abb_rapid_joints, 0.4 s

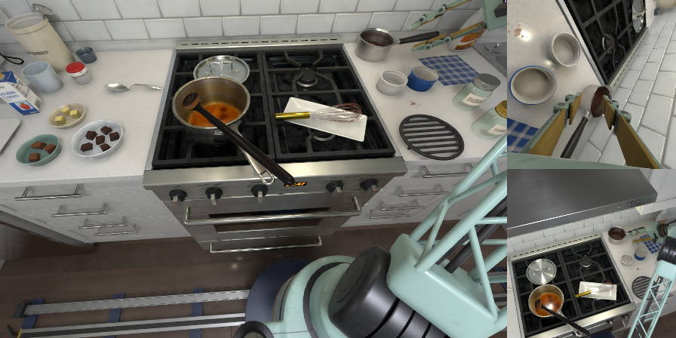R joints 44 37 90 52 64 -25, 798 -409 137, 50 50 -70, 53 47 71, 54. Torso joints 20. Camera 49 206 524, 53 -3 -84, -6 -100 0
MoveAbsJ [44.0,37.4,90.0,52.1,63.9,-25.3], vmax, fine, tool0;
g_MoveTo 53.8;
Set_torso [20.2];

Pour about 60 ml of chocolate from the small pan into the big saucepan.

MoveAbsJ [42.7,44.5,74.4,45.0,71.3,10.3], vmax, fine, tool0;
